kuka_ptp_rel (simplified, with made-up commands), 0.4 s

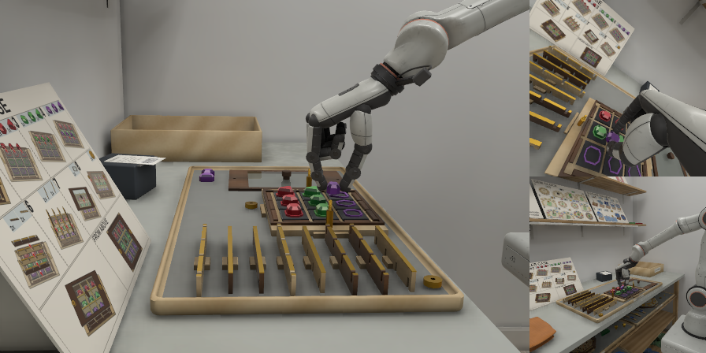R joints 3 -10 127 -17 27 6, 565 -25 89, 4 -2 -100, 99 -15 4, 9, tips 21 44 177, 23 85 178, 9 63 95, -14 59 84, -31 58 76. Torso joints 373. Base. Camera 765 954 332, -7 -97 -23, -100 7 2

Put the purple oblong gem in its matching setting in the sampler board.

PTP_REL {A1 0.11, A2 -3.00, A3 5.79, A4 12.80, A5 -3.02, A6 -16.20}
GRIP(0.0)
